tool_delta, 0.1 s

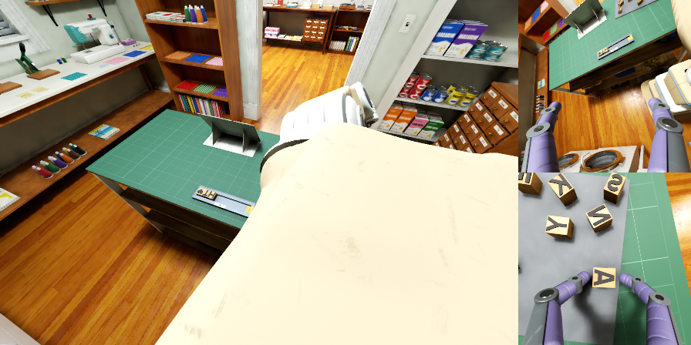R 269 614 612, -31 93 18, 52 1 85, 43, tips 0 -30 146, 0 29 147. L -275 254 -28, -4 77 63, 76 43 -48, 126, tips 0 75 146, 0 -74 147. Base. Head -70 50. Camera 1505, 0 77 64, 100 0 0

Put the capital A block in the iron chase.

R500500501500500500499t500499500i500500500 L500500500500500500500 B500500500
